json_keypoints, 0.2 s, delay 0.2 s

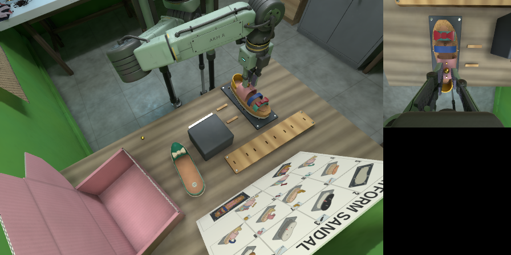R 536 154 918, 0 0 -100, 28 -96 0, 18. Base. Camera 945 -100 1441, -48 2 -88, 24 96 -11
{"arm": {"points": [535.7, 154.1, 1038.1, 531.1, 172.2, 918.1, 541.6, 136.0, 918.1]}, "base": [0.0, 0.0, 0.000]}

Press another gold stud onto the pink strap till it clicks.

{"arm": {"points": [542.5, 96.1, 1065.4, 535.3, 119.8, 945.4, 549.8, 72.2, 945.4]}, "base": [-0.2, 0.0, 0.000]}
